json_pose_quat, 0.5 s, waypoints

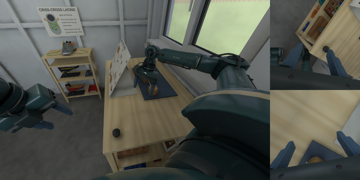R 432 -381 855, -1 27 -96, 97 25 6, 96. L 398 8 956, 17 -34 -92, -6 -94 34, 56. Base. Head -39 39. Camera 96 -54 1230, 60 -49 -63, -63 -78 0
{"right": {"position": [0.432, -0.381, 0.855], "rotation": [0.086, -0.601, -0.787, -0.105], "gripper": 0.096}, "left": {"position": [0.398, 0.008, 0.956], "rotation": [0.174, 0.981, -0.014, 0.087], "gripper": 0.056}, "base": [0.000, 0.000, 0.000], "head": [-0.679, 0.682]}

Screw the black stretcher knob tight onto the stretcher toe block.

{"right": {"position": [0.499, -0.500, 0.866], "rotation": [-0.048, -0.435, -0.898, -0.050]}, "left": {"position": [0.353, -0.101, 0.873], "rotation": [0.049, 0.994, 0.097, 0.017], "gripper": 0.057}}
